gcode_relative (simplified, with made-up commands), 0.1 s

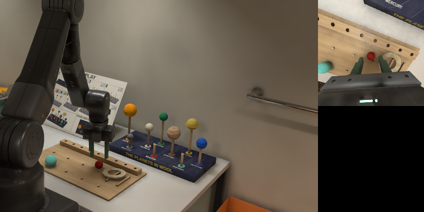R 515 93 67, 8 3 -100, 40 -92 0, 45. Base. Camera -483 -713 731, 82 46 -34, 51 -86 7

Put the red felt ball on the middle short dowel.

G91 G1 X-0.3 Y-0.2 Z-5.6 A0.0 B0.0 C1.0 S45.5
